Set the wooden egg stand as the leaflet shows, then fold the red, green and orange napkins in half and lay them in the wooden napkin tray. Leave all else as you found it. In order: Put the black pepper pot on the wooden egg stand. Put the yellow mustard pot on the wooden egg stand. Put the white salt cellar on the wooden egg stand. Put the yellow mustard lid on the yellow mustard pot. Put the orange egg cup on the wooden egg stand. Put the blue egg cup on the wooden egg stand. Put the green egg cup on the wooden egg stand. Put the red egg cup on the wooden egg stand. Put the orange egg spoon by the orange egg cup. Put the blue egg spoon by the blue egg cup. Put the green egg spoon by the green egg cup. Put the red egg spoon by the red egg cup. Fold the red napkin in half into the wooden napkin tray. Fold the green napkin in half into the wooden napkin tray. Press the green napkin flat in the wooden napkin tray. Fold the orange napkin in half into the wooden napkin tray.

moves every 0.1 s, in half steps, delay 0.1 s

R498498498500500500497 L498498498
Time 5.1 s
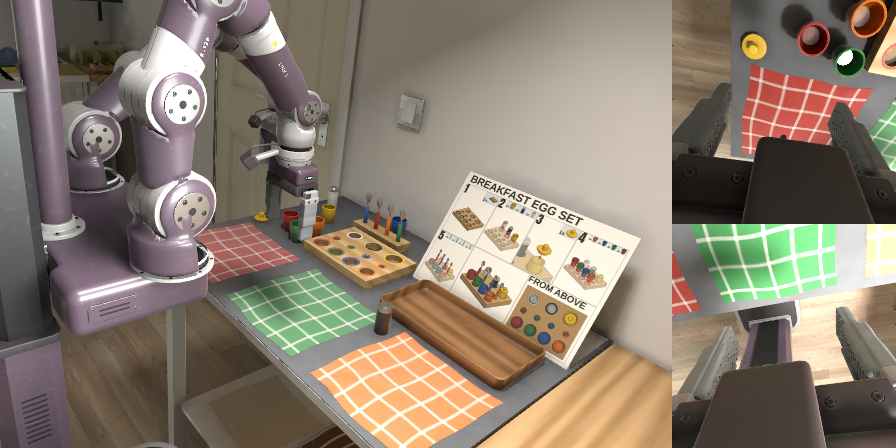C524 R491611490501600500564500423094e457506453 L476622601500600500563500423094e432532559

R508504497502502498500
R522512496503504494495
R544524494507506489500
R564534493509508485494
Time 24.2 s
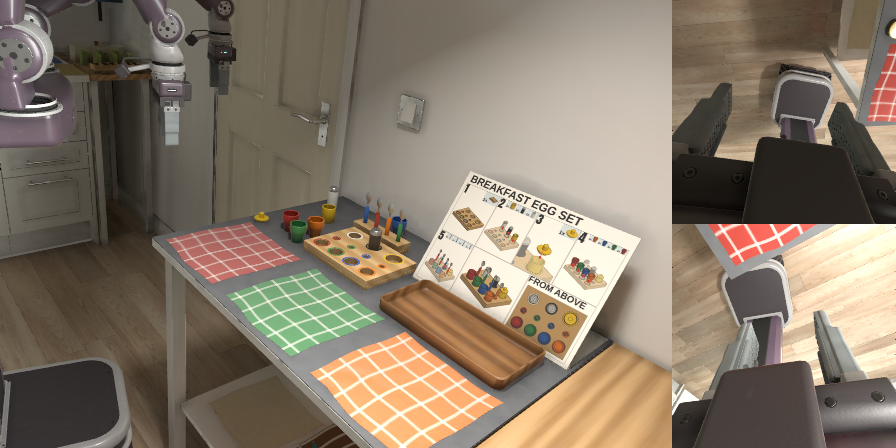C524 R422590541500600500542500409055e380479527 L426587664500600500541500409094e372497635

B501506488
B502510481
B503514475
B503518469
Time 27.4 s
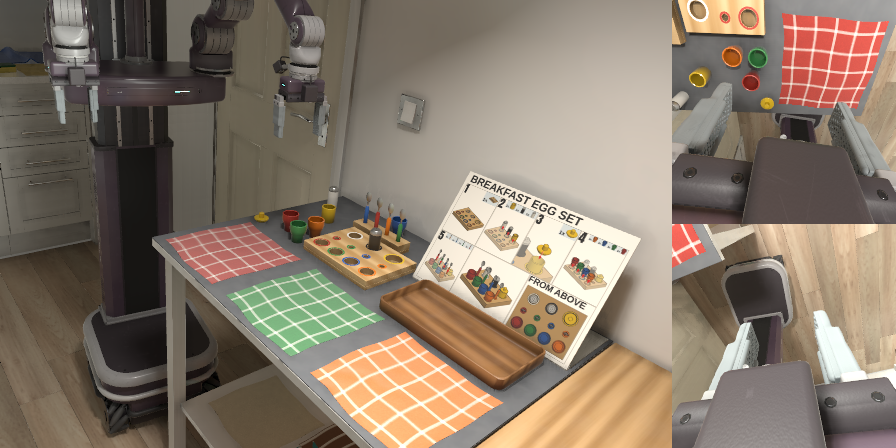C524 R367589557500600500413500450055e349479597 L490587565500600500413500451094e456497615

B504523460
B504520466
B503516472
B502512478
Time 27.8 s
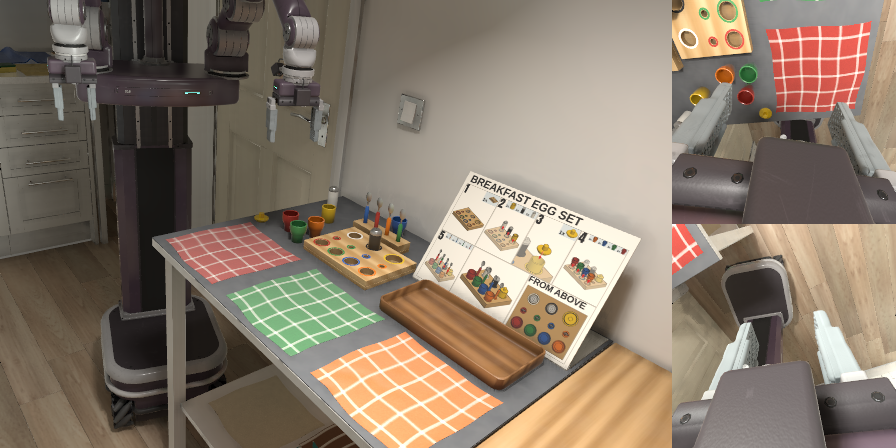C524 R364590562500600500408500461055e352479603 L488587554500600500408500462094e460497608

B501508485
B501504492
hold
B500501498
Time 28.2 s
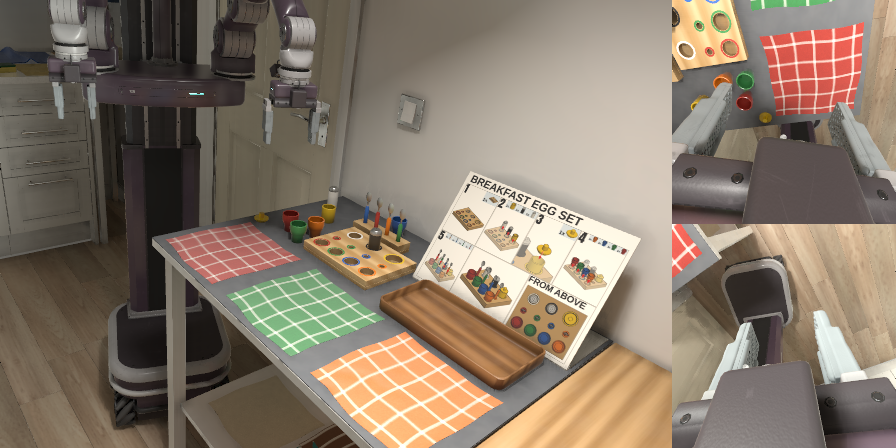C524 R364590564500600500406500466055e353479606 L486587550500600500406500466094e461497605

B500502497
B501503496
B501503495
B501504493
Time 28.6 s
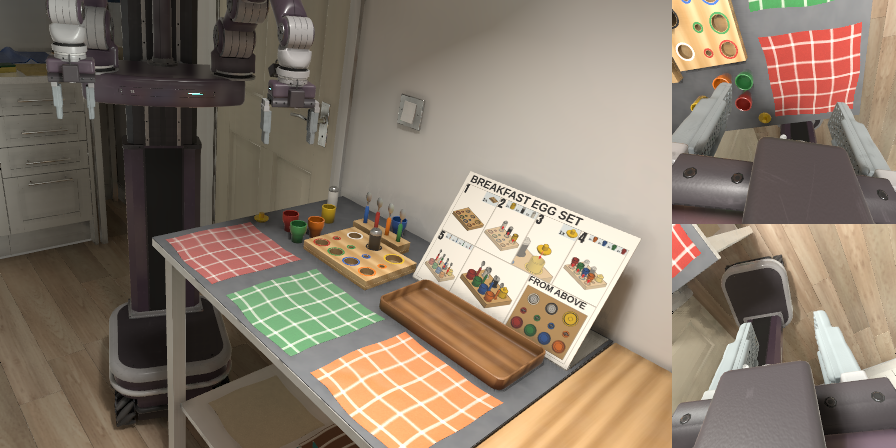C524 R363590564500600500406500466055e353479606 L486587549500600500406500467094e462497605

B500505491
B501506490
B501506489
B501507487
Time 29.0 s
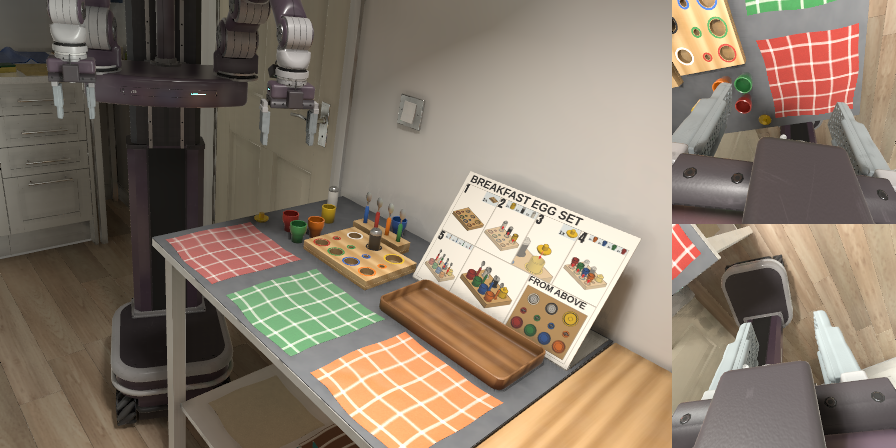C524 R363590565500600500405500469055e354479607 L485587547500600500405500469094e462497603

B501508486
B502508485
B502508485
B501509484
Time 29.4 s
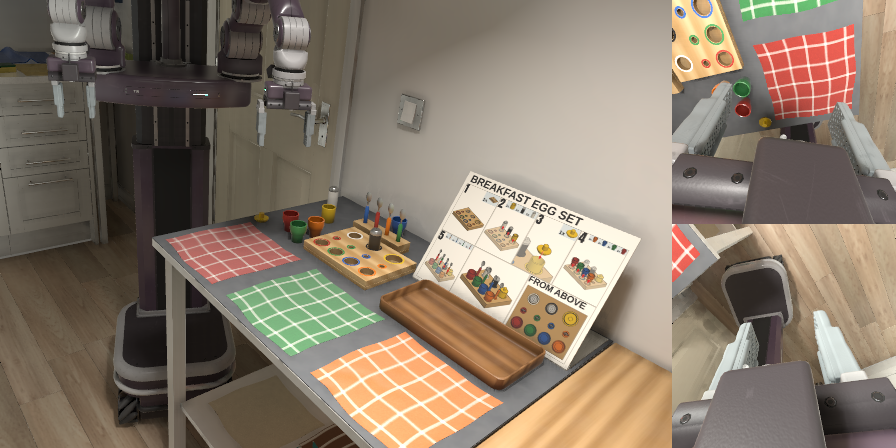C524 R362590567500600500404500473055e355479609 L484587544500600500404500473094e463497601

B501510483
B502510483
B502510483
B502510482
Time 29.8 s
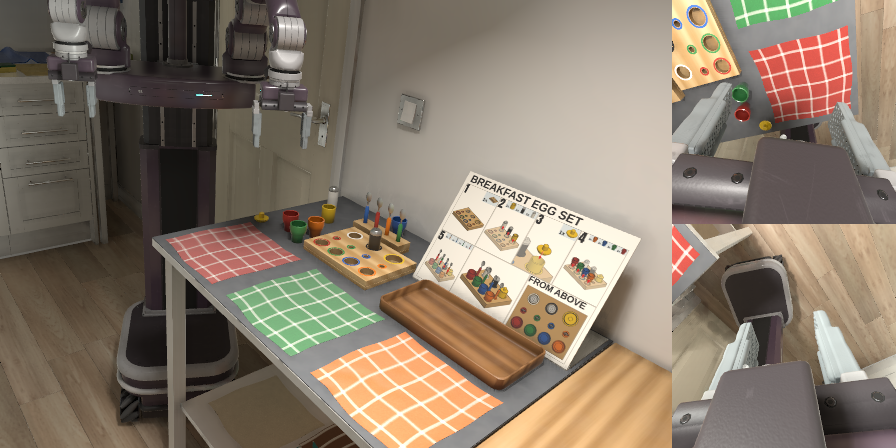C524 R362590569500600499403500477055e357479612 L482587540500600500402500478094e464497598

B502510482
B501510482
B501510482
B502510483
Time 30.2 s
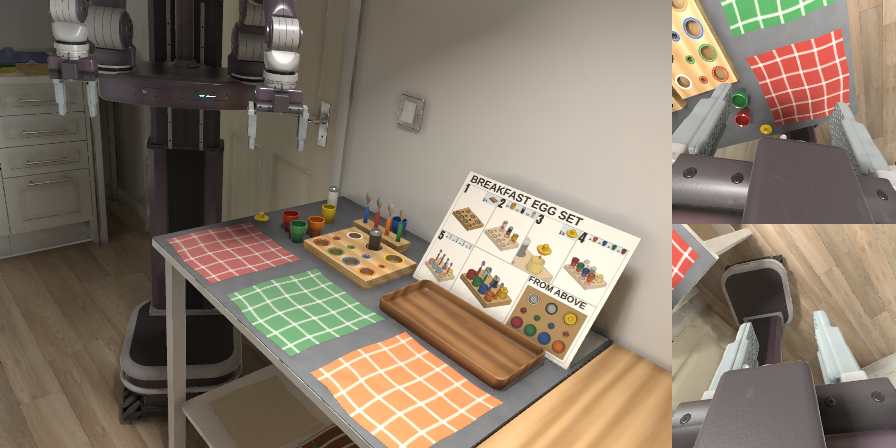C524 R361590571500600500402500483055e358479614 L480587535500600500401500483094e465497594

B502510483
B501509484
B501509485
B502508485
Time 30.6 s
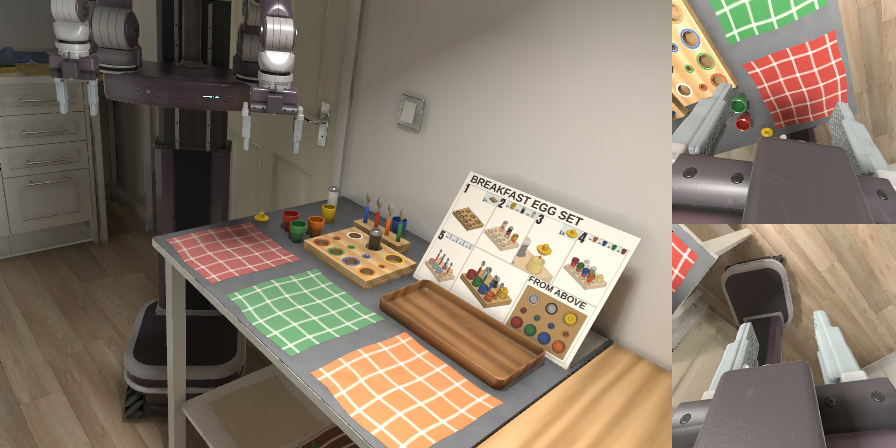C524 R361590573500600500401500488055e360479616 L477587532500600500401500488094e466497591

B502507486
B501507488
B501507489
B501506490
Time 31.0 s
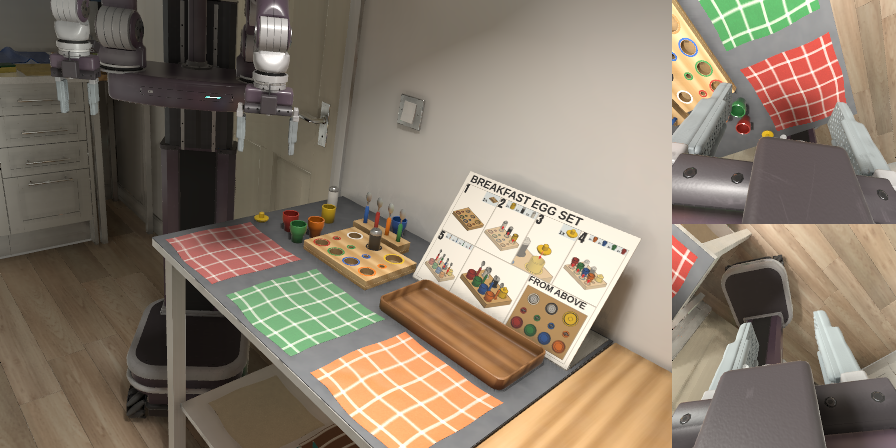C524 R361590575500600500400500492055e362479618 L475587529500600500400500493094e466497589

B501505491
B500504492
B500503494
B501503496
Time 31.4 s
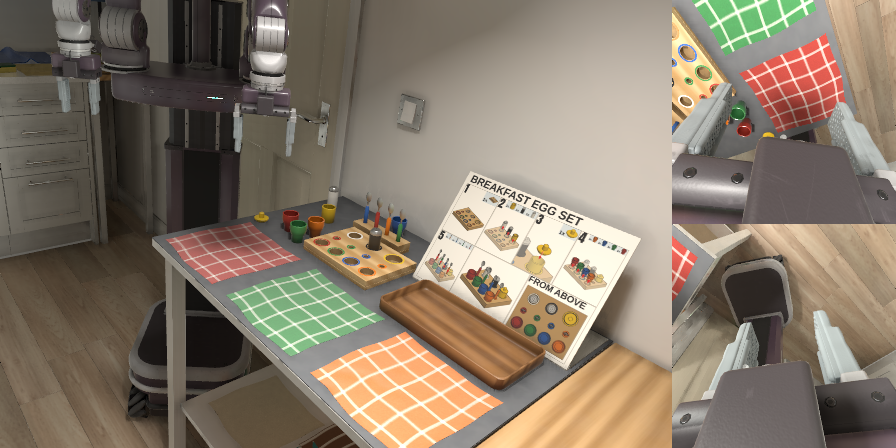C524 R361590576500600499400500495055e363479619 L474587527500600500400500495094e466497587

B501502497
hold
hold
hold
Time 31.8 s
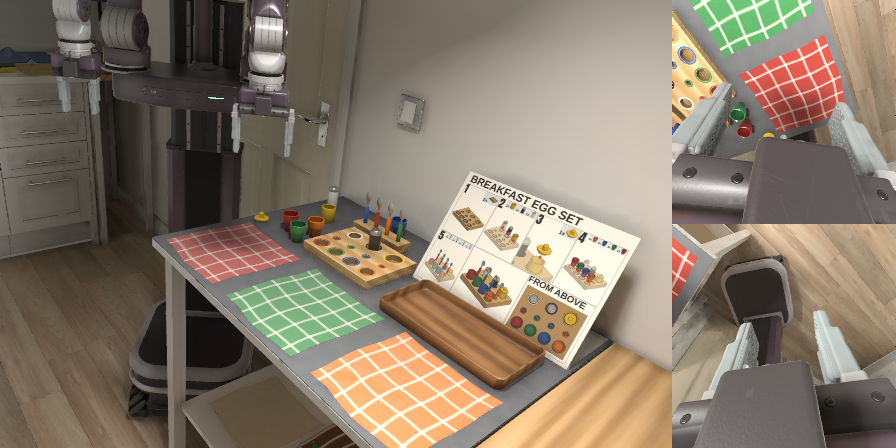C524 R361590576500600500400500496055e363479619 L473587526500600500400500496094e467497586

hold
hold
hold
hold
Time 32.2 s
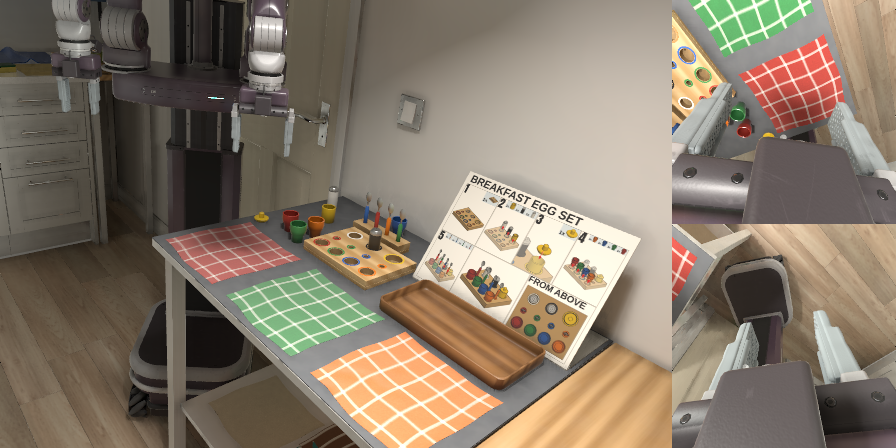C524 R361590576500600499400500496055e363479619 L473587526500600500400500496094e467497586

hold
hold
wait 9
L506506518500496500500
L515514535500492500497
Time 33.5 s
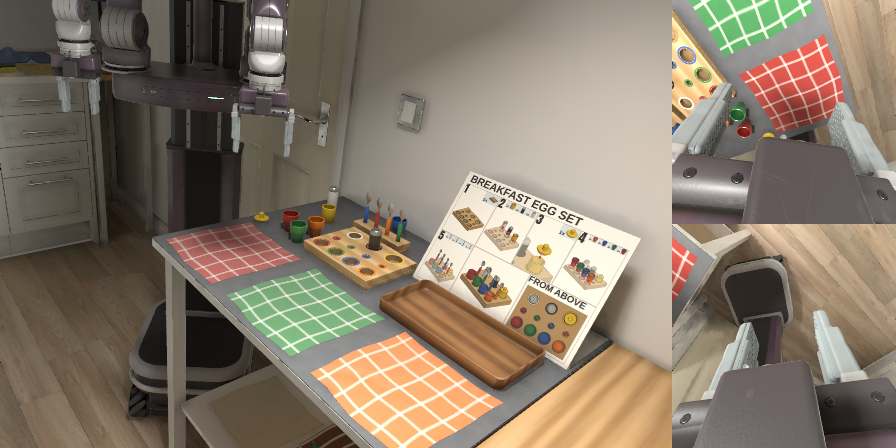C524 R361590576500600499400500495055e363479619 L473587526500600500400500496094e467497586

L525524558500488500500
L533532576500482500497
L535534583500480500500
L535536583500480500500
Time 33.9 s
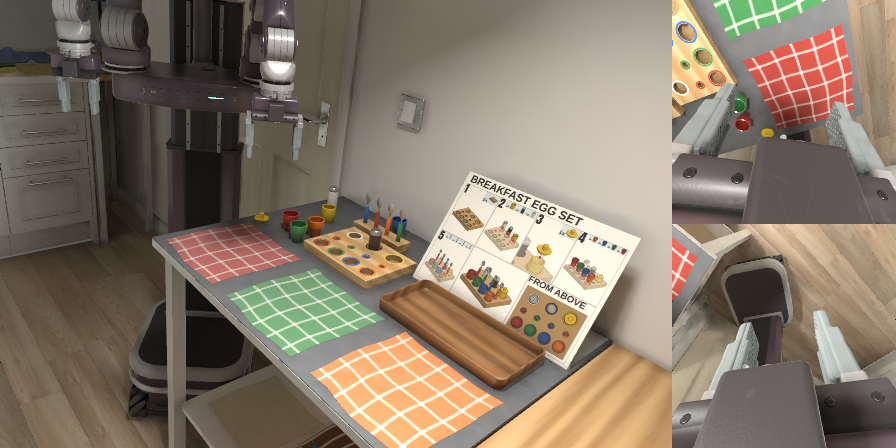C524 R361590576500600500400500496055e363479619 L479593539500600500401500485089e469493591

L535536583500480500500
L535536583502480500496
L535536583502480500500
L533536582502482500500
